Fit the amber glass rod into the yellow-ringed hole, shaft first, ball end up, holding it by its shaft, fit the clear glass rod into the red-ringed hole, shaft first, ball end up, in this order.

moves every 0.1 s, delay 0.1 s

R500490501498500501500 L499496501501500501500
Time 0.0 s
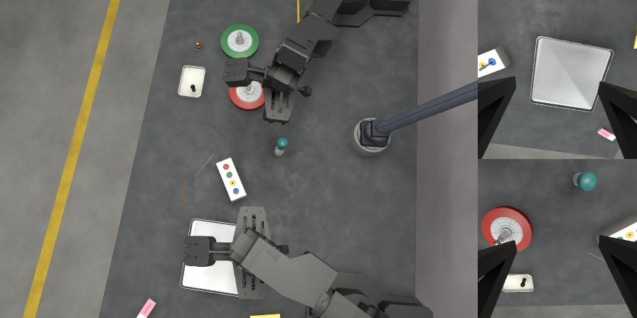C576 R518667326501600501493502400066 L504666244501600499492499400066

R499488505 L496498503502497501500
R498487512 L492501507504492500494
R496483526 L482509514507483499500
R492474542 L471516523511472498492
R489467558495501503500 L460522531514463496500
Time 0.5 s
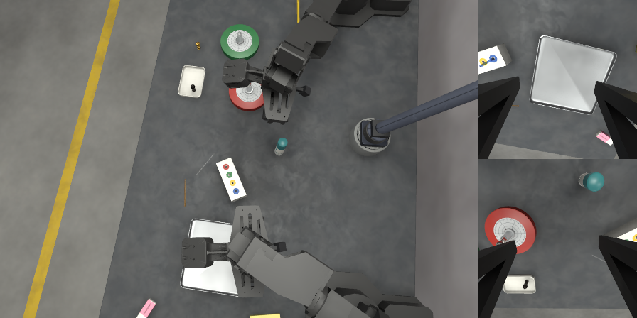C576 R517668328502600504493504400066 L503668246502600501500502400060

R486466570 L453526537516456494495
R486467576 L449529540517452492500
R487469578 L447530541517450490495
R490471575 L447530541516450489500
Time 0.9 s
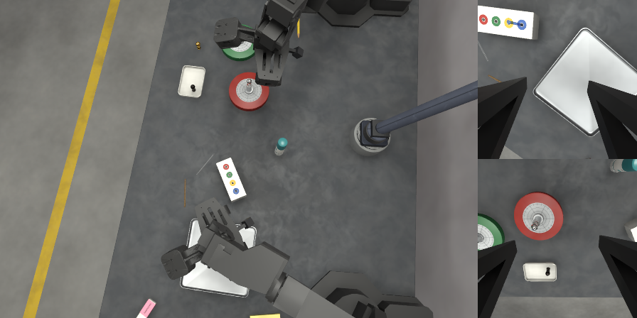C576 R513662348502600502493502400066 L490677256506598518546513412048

R491473569 L447528541516450488495
R494476557 L450528539515452487500
R496480543 L452529537515455487500
R499484528 L458530531513461489500
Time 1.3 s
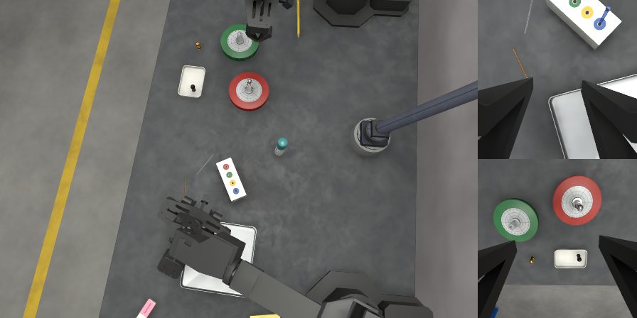C576 R509656370502600501493501400066 L475689268505593536588513455038

L464530526511468491497
L473526520508476494500
L480518514506484496500
L486509509504490499500
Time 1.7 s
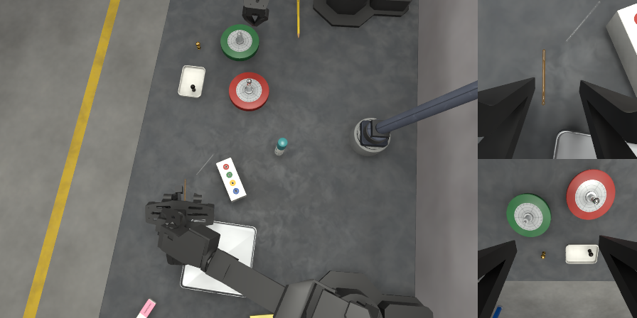C576 R508655376502600501492501400066 L464701277501588547600502493035

hold
hold
hold
L495494503502499501497
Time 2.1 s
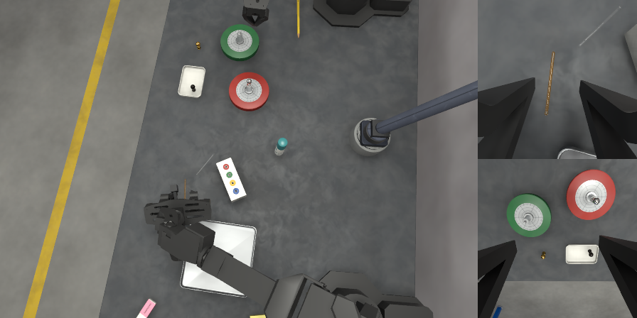C576 R508655377502600501492501400066 L462705278500587549600500501035

L496499502502500501500
L496506501501502501491
L494515499501503501500
L491522499502504501493
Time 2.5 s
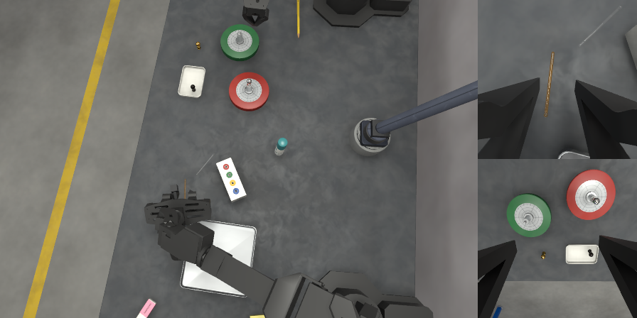C576 R508655377502600501492501400066 L462707279500587549600499500024

L490524499
L490522500502502502500
L492517502
L494513503
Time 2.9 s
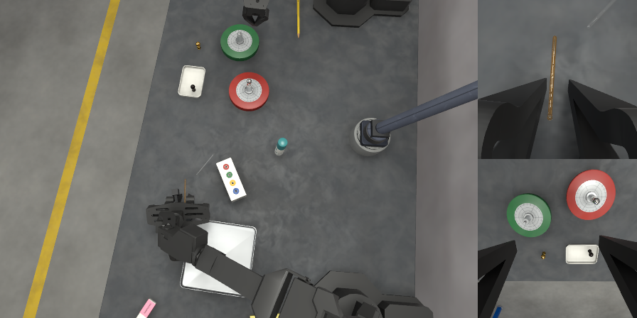C576 R508655377502600501492501400066 L461716278503587549600499496017

L495508503
L496505502501499501500
hold
hold
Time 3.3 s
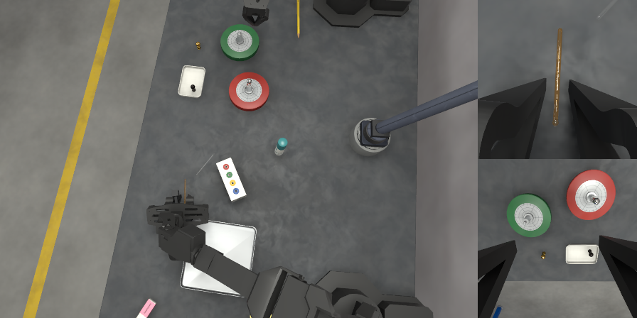C576 R508655377502600501492501400066 L460719278502587550600500496018

L498506502500500501481
L498507502
L498508502
hold
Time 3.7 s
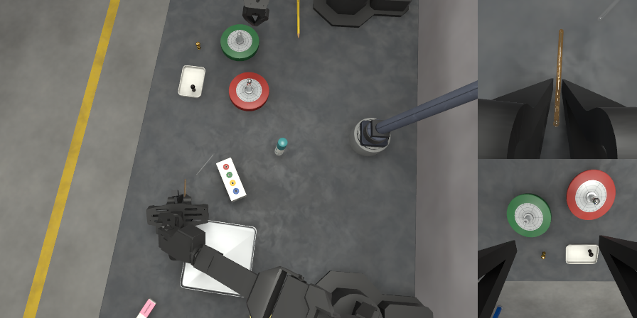C576 R508655377502600501492501400066 L460719278502586551600500496003

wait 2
L497490503501500502500
L495473505502501503500
L497461505500503503500
L500451506497506503500
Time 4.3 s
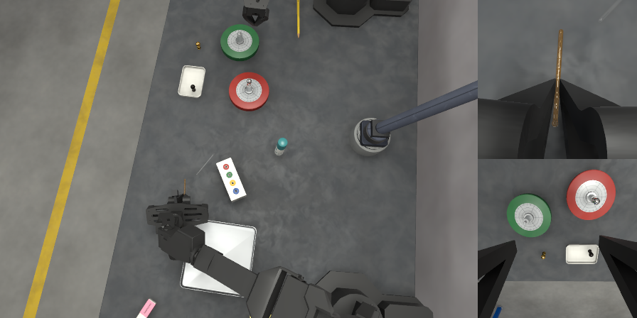C576 R509655377502600501492501400066 L460719278503586551600499496002

L507447507490513503500
L516450508482520501500
L526455510472526501500
L532459510464529502500
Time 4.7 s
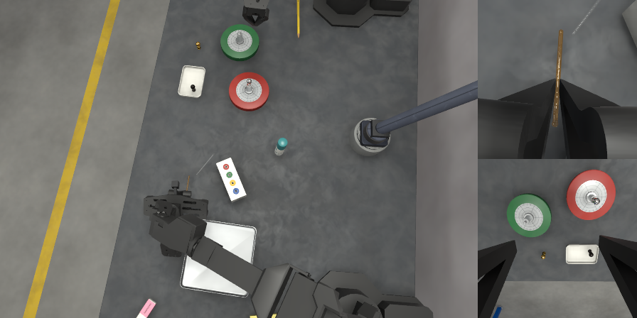C576 R509655377502600501492501400066 L463709279512592537598495482002

L535465510458529504500
L535471509454527507500
L533469508453523513500
L532466507454519520500
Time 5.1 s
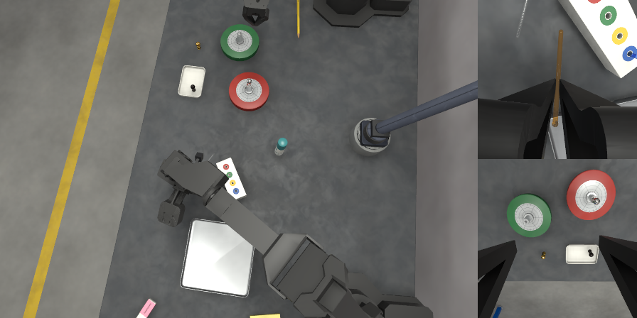C576 R509655377502600501492501400066 L475700282513598487589483457002

L532463508456514527500
L532462508458511532500
L530463508463508535500
L527465508470506535500
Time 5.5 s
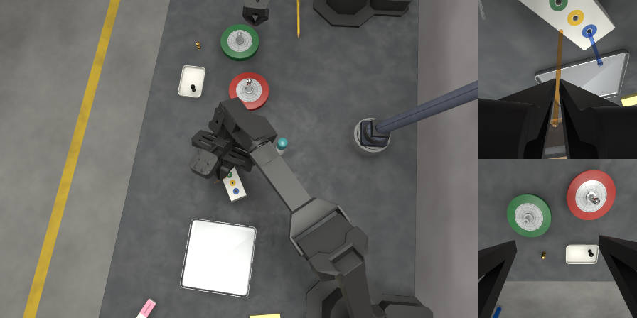C576 R509655377502600501492501400066 L487690284482579441586483451002

L520472505478504529500
L513479502484503522500
L506486499
L501491498495500507500
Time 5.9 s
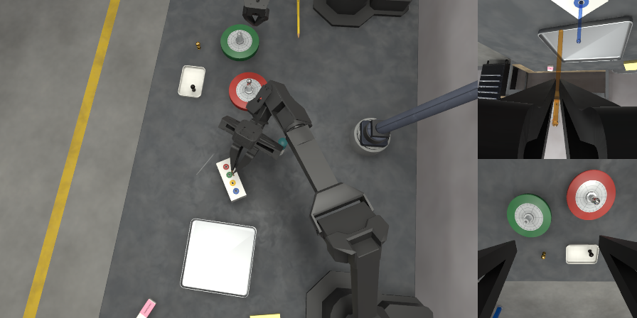C576 R509655377502600501492501400066 L494683286458553427586497449002

hold
hold
L498500498500500501500
L497505497499500499500
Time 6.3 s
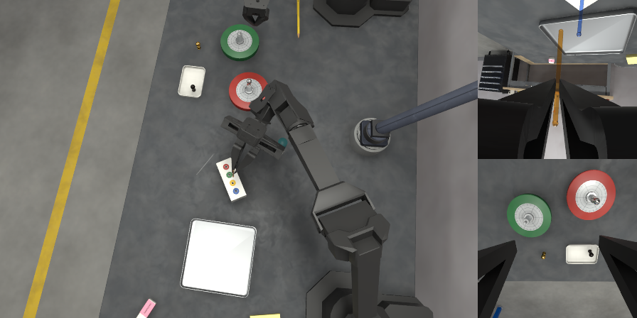C576 R509655377502600501492501400066 L494682286456550425586498449002

L496512496
L495518494
L495519495500499499500
L496517496
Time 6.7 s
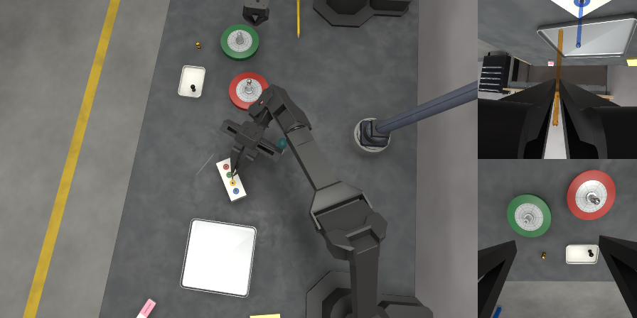C576 R509655377502600501492501400066 L493687285457549425586497449002

L498515498500500500500
L499512499
L500510500
L500506500
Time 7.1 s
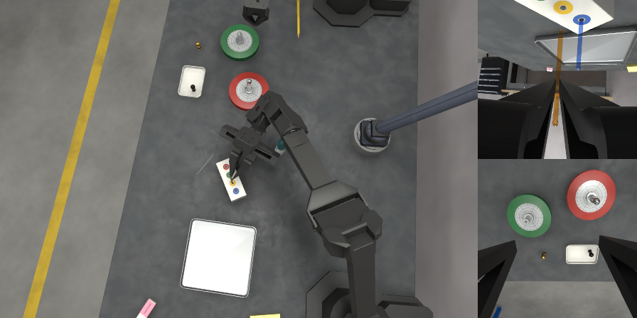C576 R509655377502600501492501400066 L492692284457549424586496449002

L500503501
hold
hold
hold
